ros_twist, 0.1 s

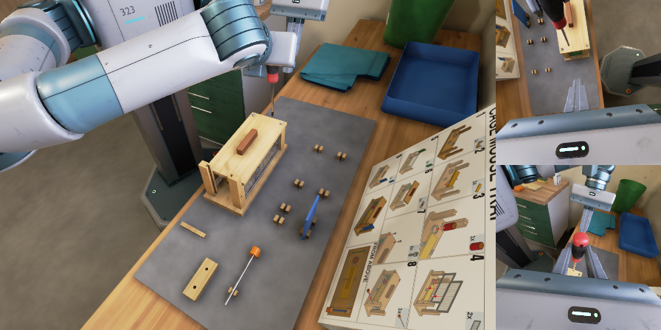R 500 101 1082, -47 69 -55, 82 57 0, 33. L 438 214 995, 12 -32 -94, -93 -36 0, 0. Base. Camera 904 -270 1362, -55 38 -75, 63 78 -7

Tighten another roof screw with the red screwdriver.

right_twist: {linear: {x: -0.100, y: -0.039, z: 0.005}, angular: {x: 0.01, y: 0.03, z: 1.43}}
right_gripper: {position: 0.023}
left_twist: {linear: {x: 0.001, y: 0.004, z: -0.001}, angular: {x: 0.00, y: 0.00, z: 0.00}}
left_gripper: {position: 0.000}
cmd_vel: {linear: {x: 0.000, y: 0.000}, angular: {z: 0.00}}
